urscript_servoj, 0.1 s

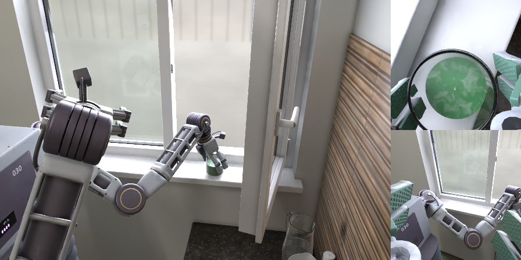R joints 78 29 -24 98 -44 86 -3, 401 -53 833, -40 89 -23, 88 30 -36, 112. L joints 53 -8 51 93 139 98 -21, 600 595 342, 29 23 -93, 62 -79 0, 102. Torso joints 506. Camera 709 -621 1077, -14 89 -43, 99 16 0
servoj([1.3637, 0.5062, -0.4247, 1.7183, -0.7595, 1.4951, -0.0487]) # right
rq_move(0) # right
servoj([0.9301, -0.1316, 0.8869, 1.6269, 2.4274, 1.7162, -0.3658]) # left
rq_move(22) # left
set_torso([0.506])

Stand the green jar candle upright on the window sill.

servoj([0.9328, -0.1322, 0.8844, 1.6317, 2.4245, 1.7217, -0.3676]) # left
